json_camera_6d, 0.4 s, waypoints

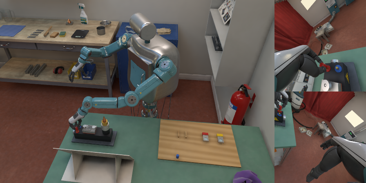R -463 -105 1803, 1 77 64, -84 35 -41, 96, tips 15 -12 123, 21 106 124, 4 106 125. L -413 246 1549, 0 78 63, 88 -30 37, 3, tips 16 -35 123, 16 -60 125, 6 -44 63. Base. Camera 1283, -1 -77 -64
{"right": {"position": [-0.463, -0.105, 1.803], "rotation": [0.537, 0.532, -0.655, -0.844, 0.351, -0.406], "gripper": 0.096, "thumb": [0.015, -0.012, 0.123], "index": [0.021, 0.106, 0.124], "middle": [0.004, 0.106, 0.125]}, "left": {"position": [-0.413, 0.246, 1.549], "rotation": [-0.477, -0.553, 0.683, 0.879, -0.303, 0.369], "gripper": 0.003, "thumb": [0.016, -0.035, 0.123], "index": [0.016, -0.060, 0.125], "middle": [0.006, -0.044, 0.063]}, "base": [0.000, 0.000, 0.000]}

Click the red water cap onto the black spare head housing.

{"right": {"position": [-0.463, -0.105, 1.803], "rotation": [0.537, 0.532, -0.655, -0.844, 0.351, -0.407], "gripper": 0.096, "thumb": [0.015, -0.012, 0.123], "index": [0.021, 0.106, 0.124], "middle": [0.004, 0.106, 0.125]}, "left": {"position": [-0.413, 0.254, 1.554], "rotation": [-0.478, -0.552, 0.683, 0.879, -0.302, 0.370], "gripper": 0.000, "thumb": [0.019, -0.065, 0.108], "index": [0.022, -0.030, 0.109], "middle": [0.006, -0.044, 0.064]}, "base": [0.000, 0.000, 0.000]}
